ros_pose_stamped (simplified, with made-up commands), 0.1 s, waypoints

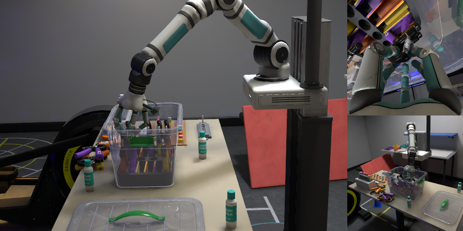R 643 322 192, 30 -5 -95, 95 2 30, 36, tips 0 -33 146, 22 -7 147, 14 20 146, -12 17 149, -18 -6 148. Base. Camera 452 2100 718, 1 -97 -26, -100 0 -3
pose: {position: {x: 0.6434, y: 0.3220, z: 0.1923}, orientation: {x: 0.696, y: 0.701, z: 0.087, w: 0.127}}
gripper: {position: 0.0359}
thumb: {thumb_x: 0.0000, thumb_y: -0.0330, thumb_z: 0.1459}
index: {index_x: 0.0221, index_y: -0.0075, index_z: 0.1466}
middle: {middle_x: 0.0143, middle_y: 0.0197, middle_z: 0.1464}
ring: {ring_x: -0.0117, ring_y: 0.0169, ring_z: 0.1488}
little: {little_x: -0.0184, little_y: -0.0064, little_z: 0.1484}
base: {forward: 0.0000, left: 0.0000, turn_left: 0.000}

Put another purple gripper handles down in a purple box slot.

pose: {position: {x: 0.6428, y: 0.3210, z: 0.1931}, orientation: {x: 0.697, y: 0.701, z: 0.087, w: 0.127}}
gripper: {position: 0.0523}
thumb: {thumb_x: 0.0000, thumb_y: -0.0343, thumb_z: 0.1470}
index: {index_x: 0.0318, index_y: -0.0104, index_z: 0.1467}
middle: {middle_x: 0.0197, middle_y: 0.0270, middle_z: 0.1464}
ring: {ring_x: -0.0198, ring_y: 0.0271, ring_z: 0.1466}
little: {little_x: -0.0328, little_y: -0.0104, little_z: 0.1466}
